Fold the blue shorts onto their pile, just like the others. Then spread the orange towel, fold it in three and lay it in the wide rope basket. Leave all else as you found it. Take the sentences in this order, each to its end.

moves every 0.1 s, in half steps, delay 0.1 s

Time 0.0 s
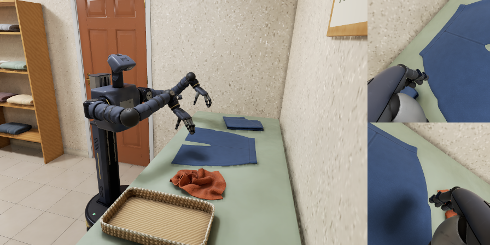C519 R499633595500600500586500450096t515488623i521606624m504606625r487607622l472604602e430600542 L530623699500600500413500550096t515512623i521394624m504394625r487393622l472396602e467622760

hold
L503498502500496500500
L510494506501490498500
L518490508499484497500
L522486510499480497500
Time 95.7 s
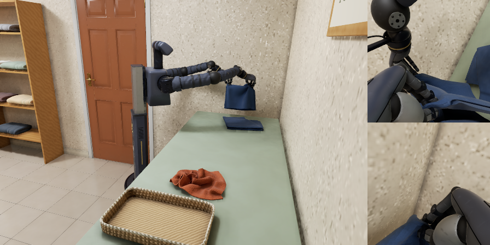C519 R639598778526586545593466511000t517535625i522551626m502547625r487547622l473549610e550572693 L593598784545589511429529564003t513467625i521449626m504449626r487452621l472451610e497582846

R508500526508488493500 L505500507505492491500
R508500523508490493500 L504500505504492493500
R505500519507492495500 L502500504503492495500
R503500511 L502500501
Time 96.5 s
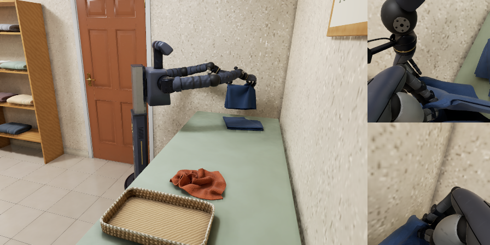C519 R641598785525581554590460517000t517535625i522551626m502547625r487547622l473549610e550577698 L595598786550585517426531560003t513467625i521449626m504449626r487452621l472451610e497583846

hold
hold
L497498501
R497498501
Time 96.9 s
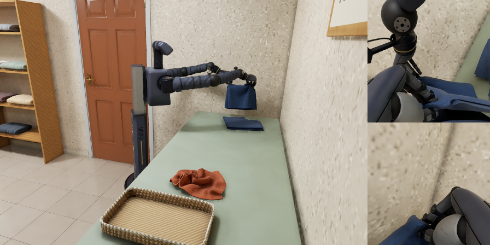C519 R642598785525581554590460517000t517535625i522551626m502547625r487547622l473549610e550577698 L595598786549585517426531560003t513467625i521449626m504449626r487452621l472451610e497583846

hold
hold
hold
hold
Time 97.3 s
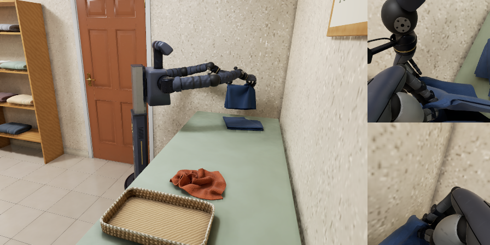C519 R641598785526581553590460517000t517535625i522551626m502547625r487547622l473549610e550577698 L595598786550585517426531560003t513467625i521449626m504449626r487452621l472451610e497583846

hold
hold
hold
hold
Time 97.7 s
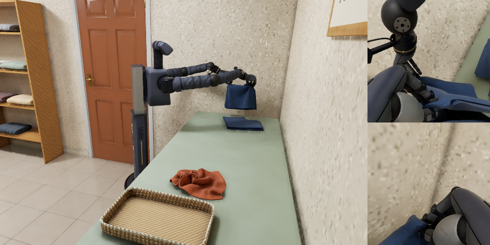C519 R641598785526581553590460517000t517535625i522551626m502547625r487547622l473549610e550577698 L595598786549585517426531560003t513467625i521449626m504449626r487452621l472451610e497583846

hold
hold
hold
hold
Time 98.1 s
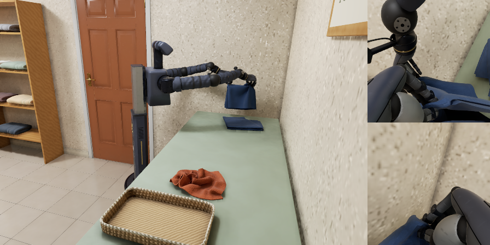C519 R641598785526581553590460517000t517535625i522551626m502547625r487547622l473549610e550577698 L595598786549585517426531560003t513467625i521449626m504449626r487452621l472451610e497583846

hold
hold
hold
hold
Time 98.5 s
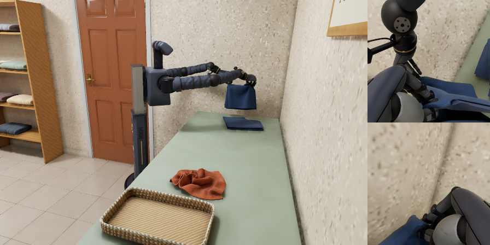C519 R641598785526581553590460517000t517535625i522551626m502547625r487547622l473549610e550577698 L595598786549585517426531560003t513467625i521449626m504449626r487452621l472451610e497583846

hold
R499508497 L498510499
R499522495 L498522496
R500536493499498502500 L499536495
R500542493 L499542490
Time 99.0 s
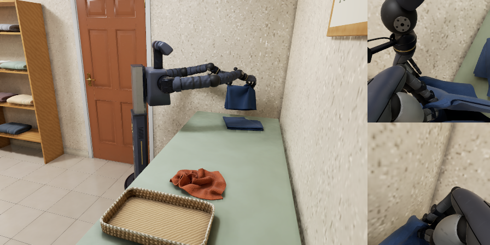C519 R641600784526581553590460517000t517535625i522551626m502547625r487547622l473549610e550578697 L595600786550585517426531560003t513467625i521449626m504449626r487452621l472451610e497584846

R499544490 L500546488
R498546487 L499544486
R499544481e502512480 L497542482
R498540476499500502500e502512476 L497542477
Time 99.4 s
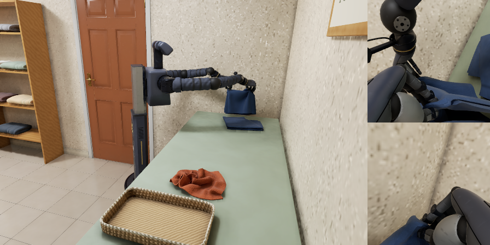C519 R641610782524581553590461518000t517535625i522551626m502547625r487547622l473549610e551583695 L595610784550585517426531560003t513467625i521449626m504449626r487452621l472451610e497589845

R498536471e503514471 L498538471
R498536467499498502500 L497536466
R497536461499498502500 L497534461
R497534457501498503500 L499534458
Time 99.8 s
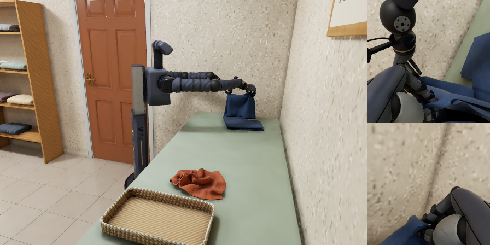C519 R641619777523582553590462519000t518535625i522551626m502547625r487547622l473549610e551586689 L595618778549585517426531560003t513467625i521449626m504449626r487452621l472451610e499594843

R498532455500498504500 L498534455e516516472
R499534453 L496536454e517514471
R499534453498498503500 L497534452
R497534452 L497534452
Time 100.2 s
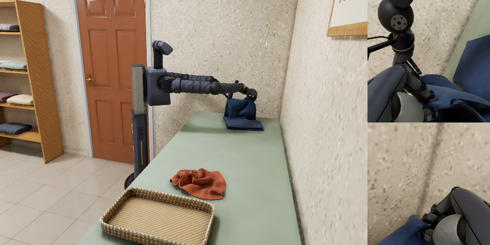C519 R641626767521582553591464520000t518535625i522551626m502546625r487547622l473549610e551589681 L595626768549585517426531560003t513467625i521449626m504449626r487453621l472451610e502598837

R498532451498498503500 L497534452
R497534452 L497534452
R498530455499498502500 L497532452
R497530457498498503500 L497528457
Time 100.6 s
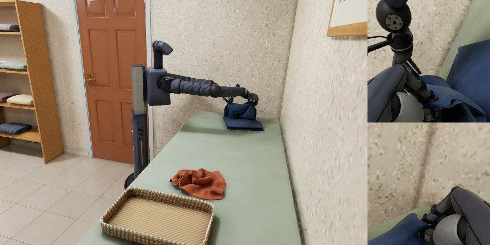C519 R641633757519583552592466522000t518535625i522551626m502546625r487547622l473549610e550592674 L594634758549585517426531560003t513467625i521449626m504449626r487453621l472451610e505603830

R499526462 L498526464
R498522471 L498520471
R497512485 L498512483
hold
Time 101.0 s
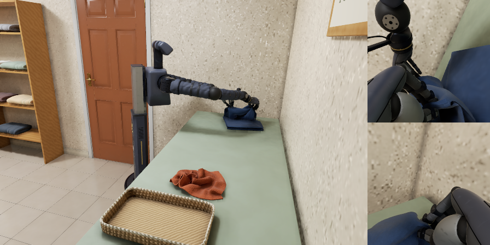C519 R641639749517584551592468523000t518535625i522551626m502546625r487547622l473549610e549595668 L594639750549585517426531560003t513467625i521449626m504449626r487453621l472451610e507607823

L499498502
R500498500
Re500492500
hold
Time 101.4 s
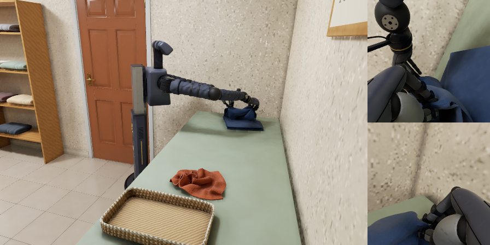C519 R641640748517584551592468523000t518535625i522551626m502546625r487547622l473549610e549595668 L594640749550585517426531560003t513467625i521449626m504449626r487453621l472451610e507608823

hold
hold
hold
hold
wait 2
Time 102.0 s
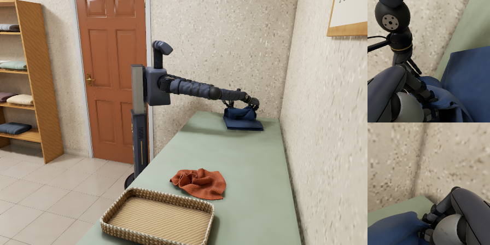C519 R641640748517584551592468523000t518535625i522551626m502546625r487547622l473549610e549594668 L594640749550585517426531560003t513467625i521449626m504449626r487453621l472451610e507608823

hold
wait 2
R500508488499500502500 L500508488
R500516477 L498518476
R499524465501498503500 L498526464
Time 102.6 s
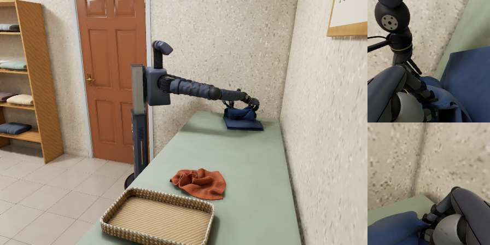C519 R641641747516585551592469523000t518535625i522551626m502546625r487547622l473549610e549595668 L594641748549585517426531560003t513467625i521449626m504449626r487453621l472451610e507608822

R499526458501498503500 L499528458
R498532455496498502500 L498530455498500499500e508512463
R498530455494498503500 L496530454496500500500e505514464
R498530455494498503500 L496530454496500500500
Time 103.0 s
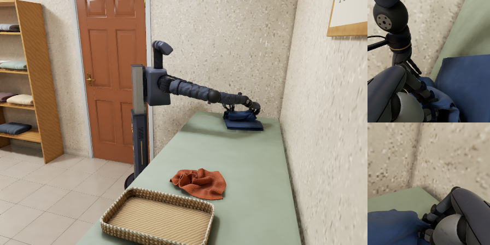C519 R640647738514586550592471525000t518535625i522551626m502546625r487547622l473549610e547599663 L594647739550585517426532559003t513467625i521449626m504448626r487453621l472451610e509611815

R498528455494498503500 L496530454496500500500
R499528453494498503500 L498528455496500500500
R498528455 L498528455496500500500
R498528460495500501500 L499526458496500500500
